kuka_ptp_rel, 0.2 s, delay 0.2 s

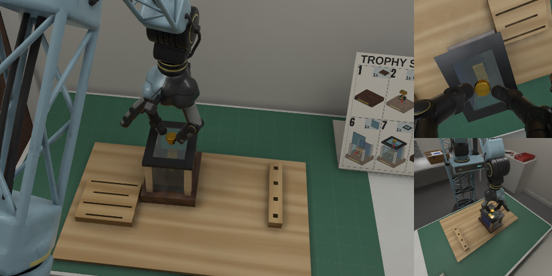R joints 3 33 3 106 1 41 -78, 701 1 180, 0 3 -100, 22 97 3, 26, tips 0 -26 175, 30 105 172, 0 23 178, -30 102 174. Torso joints 568. Camera -83 -277 963, 70 17 -70, 27 -96 3

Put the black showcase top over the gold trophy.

PTP_REL {A1 0.30, A2 -3.62, A3 0.32, A4 -0.02, A5 0.00, A6 3.62, A7 0.09}
GRIP(48.4)
SET_thumb({thumb_x 0.0, thumb_y -7.9, thumb_z 0.4})
SET_index({index_x 0.0, index_y 5.3, index_z -4.3})
SET_middle({middle_x 0.0, middle_y 6.2, middle_z 0.0})
SET_ring({ring_x 0.0, ring_y 4.2, ring_z -3.6})
